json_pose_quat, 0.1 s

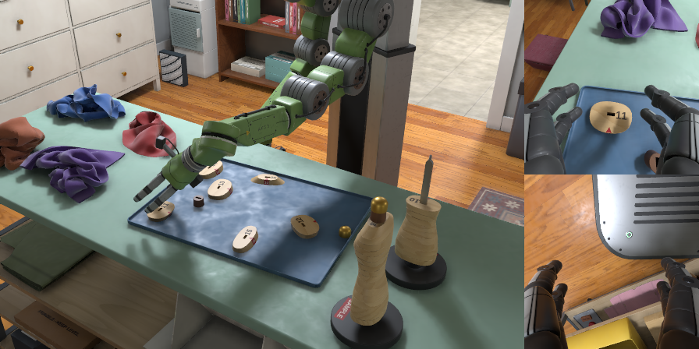R 179 -182 447, 0 0 -100, 0 100 0, 126, tips 18 -74 147, 18 74 147, -18 74 147, -18 -74 147. L 728 249 847, 43 -56 -71, -79 -61 0, 87, tips 18 51 147, 18 -51 147, -18 -50 147, -18 50 147. Base. Camera 1110 1413 1627, -43 -74 -52, -86 51 -1
{"right": {"position": [0.179, -0.182, 0.447], "rotation": [0.001, 0.000, -1.000, 0.000], "gripper": 0.126, "thumb": [0.018, -0.074, 0.147], "index": [0.018, 0.074, 0.147], "middle": [-0.018, 0.074, 0.147], "ring": [-0.018, -0.074, 0.147]}, "left": {"position": [0.728, 0.249, 0.847], "rotation": [0.171, 0.829, -0.408, 0.343], "gripper": 0.087, "thumb": [0.018, 0.051, 0.147], "index": [0.018, -0.051, 0.147], "middle": [-0.018, -0.050, 0.147], "ring": [-0.018, 0.050, 0.147]}, "base": [0.000, 0.000, 0.000]}

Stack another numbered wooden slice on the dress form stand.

{"left": {"position": [0.728, 0.249, 0.841], "middle": [-0.018, -0.051, 0.147], "ring": [-0.018, 0.051, 0.147]}}
